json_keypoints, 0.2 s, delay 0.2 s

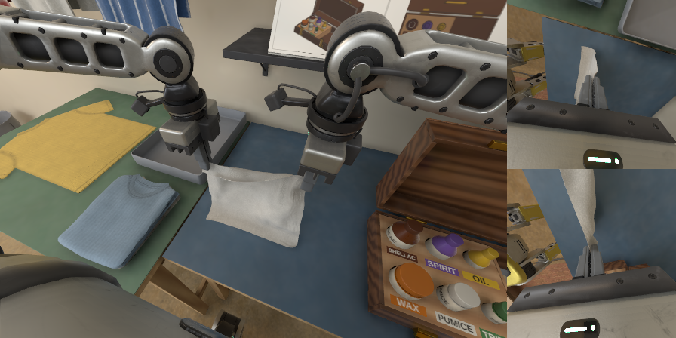R 352 10 218, 0 4 -100, 100 -1 0, 2. L 356 225 190, 0 -6 -100, 100 0 0, 2. Base. Head 20 48. Camera 114 27 495, 63 23 -74, 34 -94 0
{"right": {"points": [351.5, 5.3, 338.2, 341.1, 9.8, 218.2, 362.9, 9.5, 218.3]}, "left": {"points": [356.5, 232.5, 309.7, 366.9, 224.7, 189.9, 344.9, 224.7, 190.1]}, "base": [0.0, 0.0, 0.000], "head": [0.349, 0.836]}

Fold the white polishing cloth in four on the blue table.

{"right": {"points": [379.9, 4.8, 308.9, 370.7, 9.4, 188.9, 390.7, 9.1, 189.0]}, "left": {"points": [384.4, 233.0, 280.6, 394.2, 225.1, 160.8, 374.2, 225.2, 160.9]}, "base": [0.1, 0.0, 0.000]}
